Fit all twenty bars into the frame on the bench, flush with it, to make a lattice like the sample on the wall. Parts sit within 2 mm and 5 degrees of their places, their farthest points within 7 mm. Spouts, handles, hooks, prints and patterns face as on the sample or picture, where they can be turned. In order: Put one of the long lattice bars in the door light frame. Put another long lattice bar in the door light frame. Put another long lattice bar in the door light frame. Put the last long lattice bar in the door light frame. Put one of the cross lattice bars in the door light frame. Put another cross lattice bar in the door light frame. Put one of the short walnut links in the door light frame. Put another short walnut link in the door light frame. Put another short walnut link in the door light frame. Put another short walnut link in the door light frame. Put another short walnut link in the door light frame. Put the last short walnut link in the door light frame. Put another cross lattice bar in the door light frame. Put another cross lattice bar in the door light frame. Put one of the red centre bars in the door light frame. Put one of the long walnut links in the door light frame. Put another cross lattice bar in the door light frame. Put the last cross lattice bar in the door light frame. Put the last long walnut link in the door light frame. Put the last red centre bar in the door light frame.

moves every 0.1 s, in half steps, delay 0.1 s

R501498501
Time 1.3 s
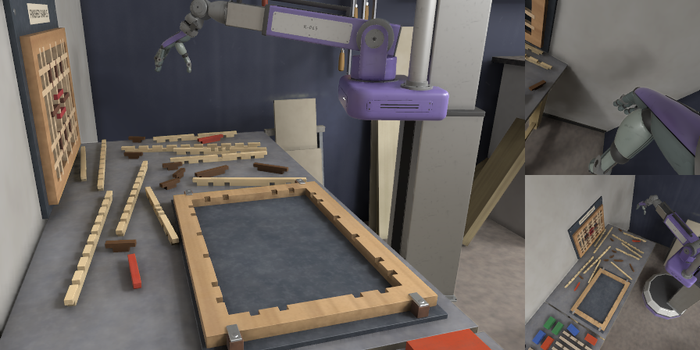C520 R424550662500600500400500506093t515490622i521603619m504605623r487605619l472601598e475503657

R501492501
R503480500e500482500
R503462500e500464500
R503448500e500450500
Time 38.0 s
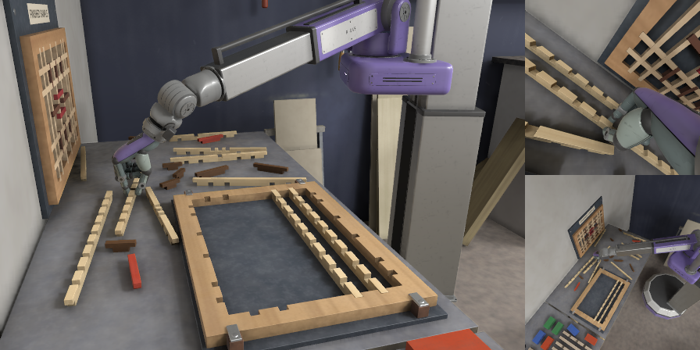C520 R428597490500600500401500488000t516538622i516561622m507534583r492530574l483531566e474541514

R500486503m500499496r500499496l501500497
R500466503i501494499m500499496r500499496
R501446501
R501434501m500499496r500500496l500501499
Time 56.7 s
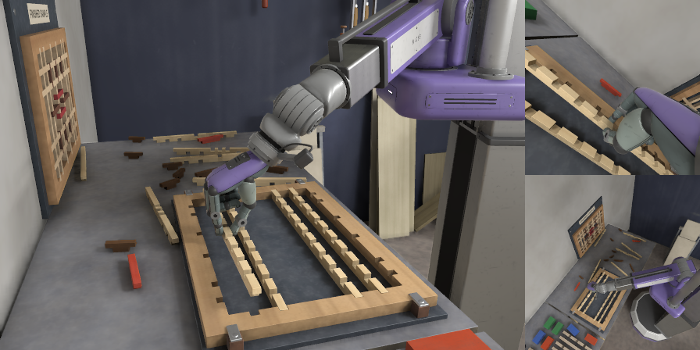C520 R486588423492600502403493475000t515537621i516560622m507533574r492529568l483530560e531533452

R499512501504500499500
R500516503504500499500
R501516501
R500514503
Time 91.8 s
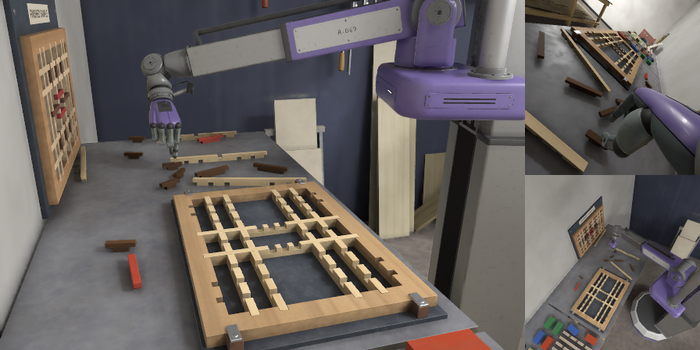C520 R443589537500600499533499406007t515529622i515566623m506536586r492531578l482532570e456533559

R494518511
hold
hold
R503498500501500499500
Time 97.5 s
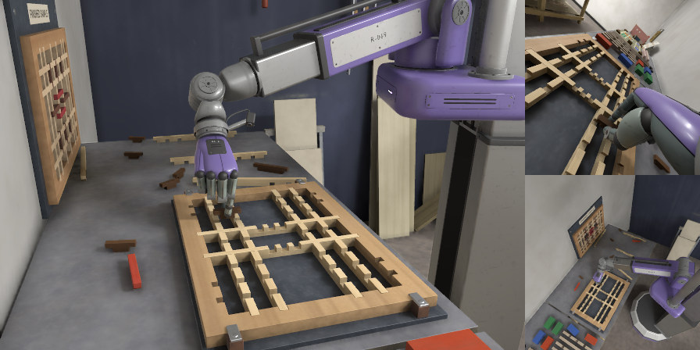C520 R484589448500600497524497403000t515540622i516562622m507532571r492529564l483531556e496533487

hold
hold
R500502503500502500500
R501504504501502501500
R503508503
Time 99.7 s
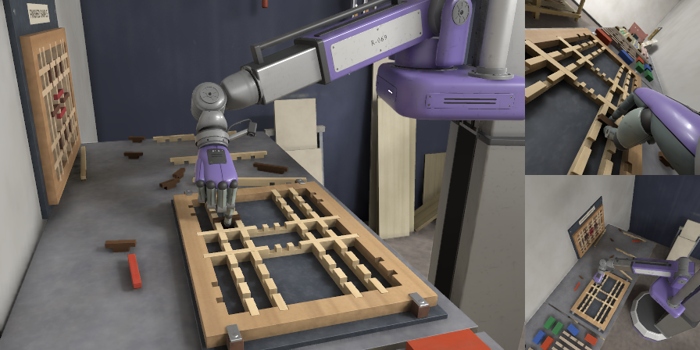C520 R484594448500600496522496403000t515541621i516561622m507532571r492529564l483531557e496538487

R501514501
hold
hold
R500502503t503519491i503480494r500500499
R500498503t501500500i500499500r500500499l500500499
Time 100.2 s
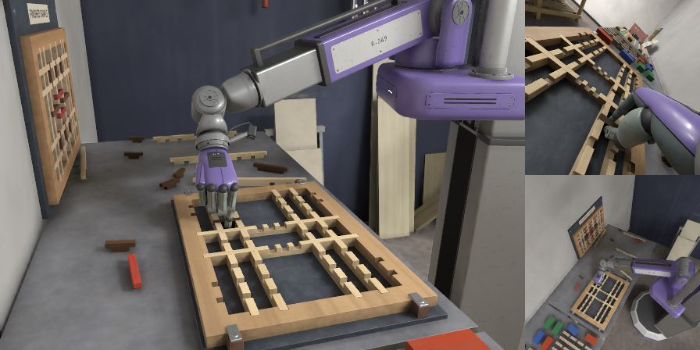C520 R484596448500600496522496403000t515541621i516562622m507532571r492529564l483531557e496539487

R500498500t500499500i500501500r499500500l499500500
R501496501t500501500i500499500r499500500l500500501
Rr500500501l501500501
Rt500502499i500499500r501500500l501500500
Rt501498499i500502500
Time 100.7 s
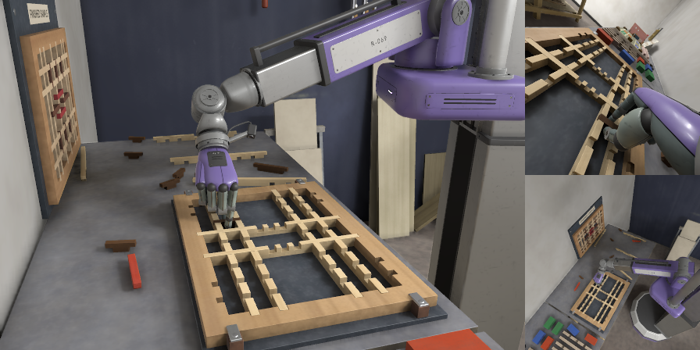C520 R484595448500600496522496403000t515539622i516563622m507532570r492529565l483531557e496539487

Ri500503500r500500499
Rt501498499
R499496501t500499500m500500501r499500500l500500501
R500478503t500495501m500502505r499501505l500499505
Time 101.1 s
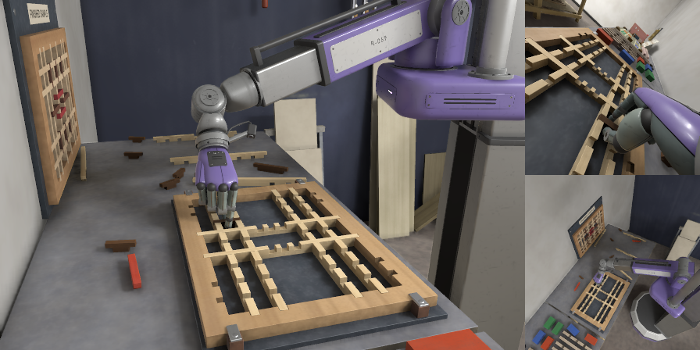C520 R484595448500600496522496403000t516537621i516566623m507532571r493529565l483531557e496539488

R497460506i500499500m500501507r499501506l500500509
R486454526500492500500t500496501m500502511l500500506
R468462550503484500500t500496500i499500500m500502509r500501503l500501504
R453474574503478500500t500496500m500502508r500501503l500500505
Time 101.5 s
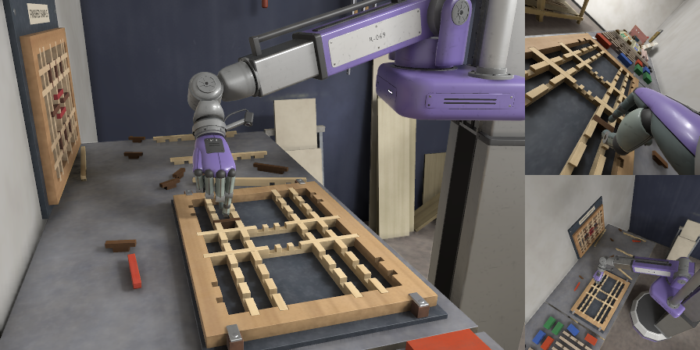C520 R482588451500600496525497403002t515533622i516565623m507534580r492530571l482531563e495534489

R446486584501476499500i500501500r500501503
R441492588500474500500m499501503r500501503l500500504
R441496588503472500500r500501503
R441498588503472500500m500501501l500501502
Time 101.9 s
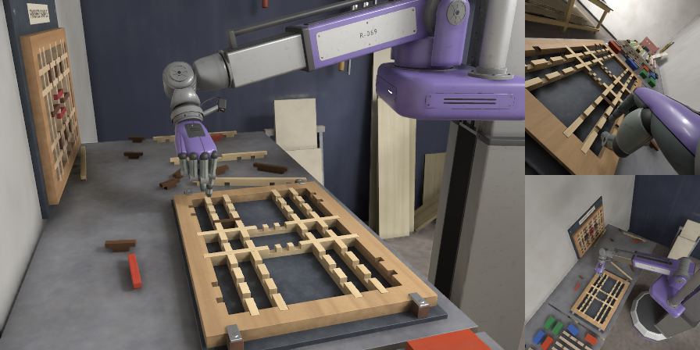C520 R471586467500600497541497409007t515529622i515566623m506536586r492531576l482530568e482531499

R443500590503474500500
R443500590501474501500l500501501
R443502590504472501500l500501501
R441504588503472500500l500501501
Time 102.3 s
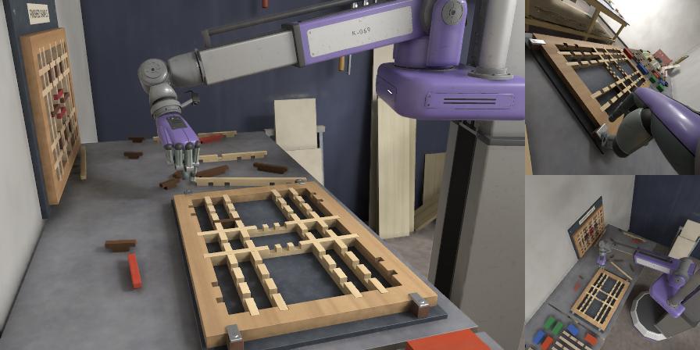C520 R460586485500600498557498418007t515529622i515566623m506536587r492532578l482531569e467531511

R443508587503474500500
R448512578501476501500
R459516564501480501500
R473522544501486501500
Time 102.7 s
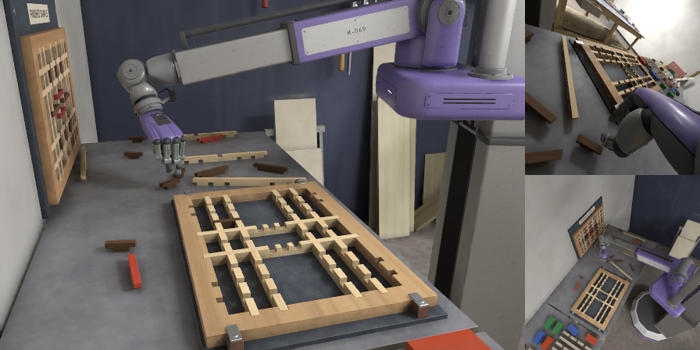C520 R449588501500600499570499429007t515529622i515566623m506537587r492532578l482532570e453532521

R486522526
R494514511501498501500
hold
hold
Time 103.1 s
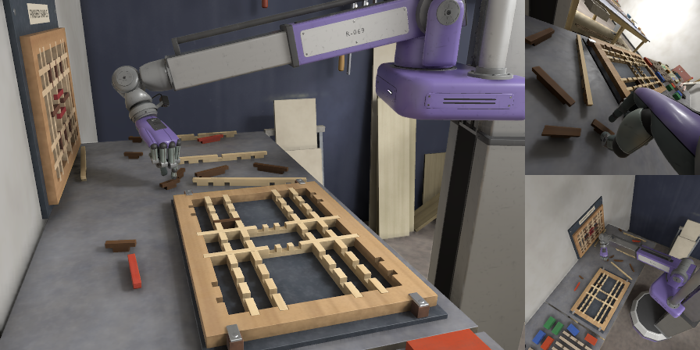C520 R446592506500600499574500432007t515529622i515566623m506537587r492532578l482532570e448536525

hold
R503512500
R503526500t500501500i500499500
R501528501501502499500t500505500i501496499
R501518501
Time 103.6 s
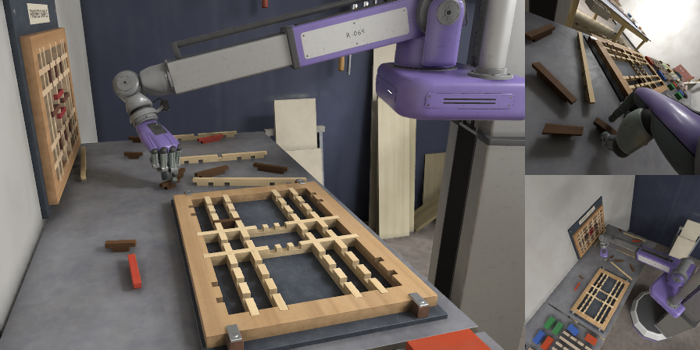C520 R446594505500600500574500432007t515529622i515566623m506537587r492532578l482532570e448538525

R501506501t500504500i500498500
Rt500504500i499503501
Ri499502500
Rt499504500i500499500
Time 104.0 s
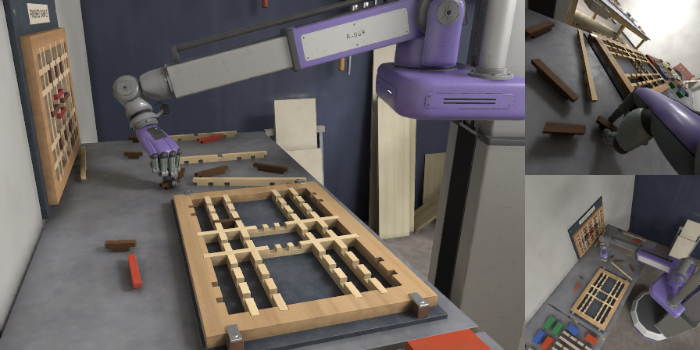C520 R446597505500600500573500432000t515535622i515564623m506537587r492532578l482532570e447541525

Rt499504500
Rt500504500i500499500
Rt500504500i500498500
Rt500503499i500497500
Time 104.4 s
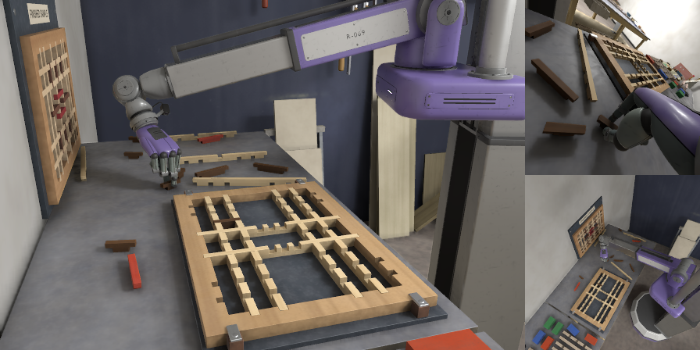C520 R446597505500600500573500432000t515538622i516564622m506537587r492532578l482532570e448541525

Rt501508496i501491498m500498497r500499497l501500498
Rt502513494i502486497m500498496r500499496l502499496
Rt502513494m500498496r500499496
Rt501514494i502487496m500498496r500499496l502500496
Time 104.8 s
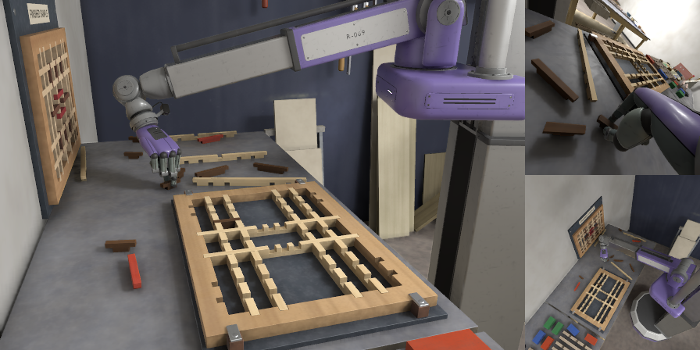C520 R446597505500600500573500432000t515539622i516561622m506536585r492531575l482531567e448541525

Rt501515494m500498496r500499496l502500496
R503486503m500498496r500499496l501499496
R503464503i502487497m500498496r500499496l501499496
R510448487499502501500m500499496r500499496l500499496
